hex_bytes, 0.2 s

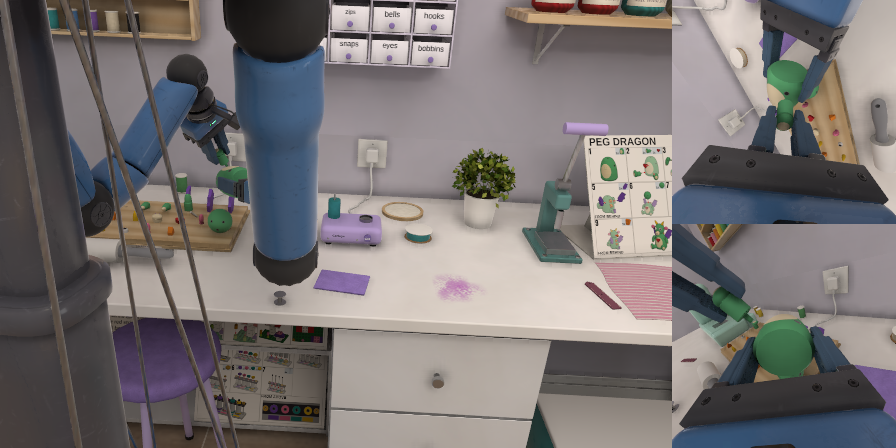R -212 467 1227, -68 10 73, 73 12 67, 71. L -249 391 1205, 12 85 51, -59 47 -66, 24. Base. Camera 626, 1 42 91, 100 -4 0

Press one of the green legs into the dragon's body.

8008008008008008005878137FD818800800800FFF800800800
